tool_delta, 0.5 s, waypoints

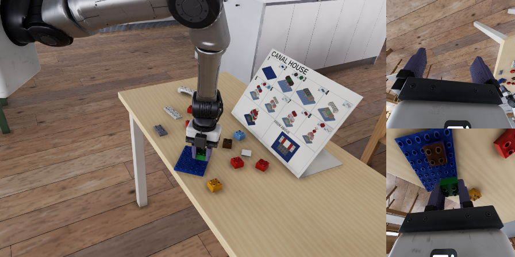R 54 581 723, 0 100 0, 97 0 -26, 30. L -707 340 1242, 7 100 7, 100 -7 0, 94. Base. Camera 640, 3 56 83, 100 -5 0

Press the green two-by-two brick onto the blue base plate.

R514486521500500500470 L500500500 B500500500
